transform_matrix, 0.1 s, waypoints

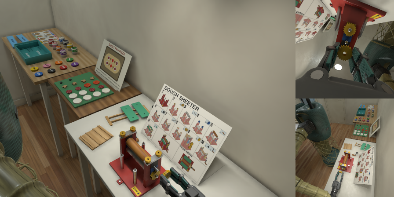R 676 -417 148, -22 97 0, -97 -22 0, 39. Base. Camera 342 -882 913, 36 73 -58, 91 -42 3
matrix: 0.004 -0.975 -0.224 0.676 0.005 -0.224 0.975 -0.417 -1.000 -0.005 0.004 0.148; gripper: 0.039
base: 0.000 0.000 0.000

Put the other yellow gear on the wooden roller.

matrix: 0.032 -0.974 -0.222 0.670 -0.006 -0.223 0.975 -0.393 -0.999 -0.030 -0.013 0.128; gripper: 0.026
